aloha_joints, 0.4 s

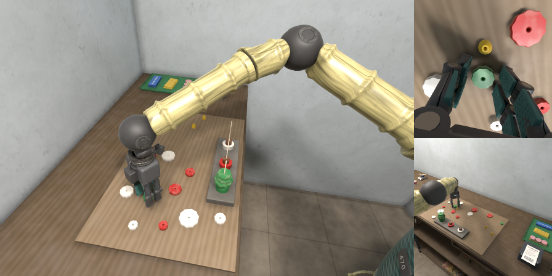R joints 113 13 58 80 -61 -69 -14, 834 55 34, 0 1 -100, -94 34 0, 43. Torso joints 543. Camera 519 374 607, 30 -71 -64, -90 -43 5
[1.978, 0.222, 1.005, 1.404, -1.070, -1.205, -0.249, 0.39, 0.543]

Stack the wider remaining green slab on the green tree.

[1.977, 0.222, 1.001, 1.406, -1.069, -1.200, -0.249, 0.23, 0.543]
